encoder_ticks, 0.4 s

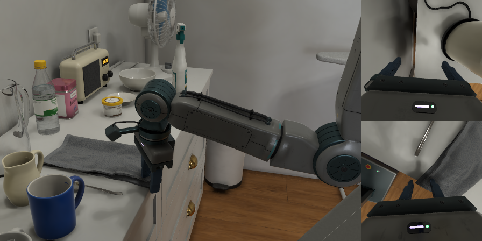R joints 1 4 103 -4 -98 -39, 480 -292 818, 11 -14 -98, 62 -77 18, 44. L joints 42 22 62 17 -105 -10, 685 465 958, 0 0 -100, 0 -100 0, 110. Torso joints 862. Camera 274 368 1266, 19 -90 -40, -98 -22 3
2065,2092,3221,2002,932,1600,44,2520,2300,2759,2241,848,1929,110,862

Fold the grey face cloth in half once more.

2076,2107,3204,2015,937,1602,13,2521,2300,2758,2241,848,1929,110,862
